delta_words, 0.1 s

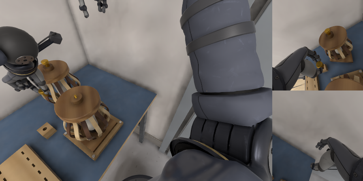R -149 117 497, 0 100 0, 54 0 84, 58, tips 15 10 125, 24 83 126, 6 84 126, -10 40 66, -22 39 59. L -339 312 293, -1 100 1, 91 1 -41, 20, tips 16 -28 124, 24 -63 125, 6 -63 125, -10 -43 56, -22 -42 51. Base. Camera 570, 0 73 68, 100 0 0

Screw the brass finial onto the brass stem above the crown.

R right 0 open 1t500499500i500500500m500501500l500500500 L right 44 up 25 near 11 tipnear 1 ccw 9 tipright 1 close 14t500491498i499504499m500505498r500500500l500500500 B500500500
